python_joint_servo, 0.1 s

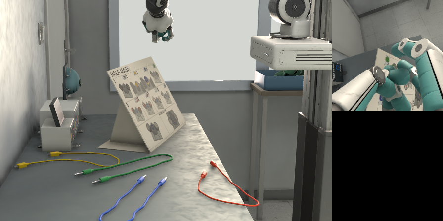R joints -1 19 120 -60 67 -67, 489 -189 346, -8 -79 -60, -31 59 -74, 21, tips 0 30 93, 21 -7 146, 13 19 147, 0 3 128, 17 5 111. Torso joints 850. Base. Camera 616 1827 515, -8 -97 -22, -100 8 1
arm.servo_j([-0.021, 0.333, 2.094, -1.040, 1.163, -1.165])
arm.gripper.move(0.021)
arm.move_thumb(0.000, 0.030, 0.093)
arm.move_index(0.021, -0.007, 0.146)
arm.move_middle(0.013, 0.019, 0.147)
arm.move_ring(0.000, 0.003, 0.128)
arm.move_little(0.017, 0.005, 0.111)
torso.move(0.850)
base.move(0.000, 0.000, 0.000)

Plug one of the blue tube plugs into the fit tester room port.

arm.servo_j([-0.013, 0.344, 2.062, -0.971, 1.141, -1.033])
arm.move_thumb(0.000, 0.028, 0.100)
arm.move_middle(0.013, 0.018, 0.147)
arm.move_ring(0.003, -0.005, 0.119)
arm.move_little(0.021, 0.007, 0.102)
